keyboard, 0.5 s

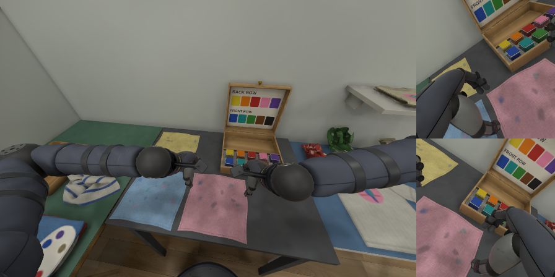R 131 437 258, -15 99 2, 12 0 99, 59, tips 15 10 124, 24 84 125, 7 84 125, -9 40 66, -22 39 59. L -53 438 289, 15 99 -3, -22 0 -98, 59, tips 15 -10 124, 24 -84 125, 7 -84 125, -10 -40 66, -22 -39 60. Base. Head 5 42. Camera 1370, 0 67 74, 100 0 0

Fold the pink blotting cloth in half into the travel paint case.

R> a1 f20 s6 L> a1 f20 s7 x1
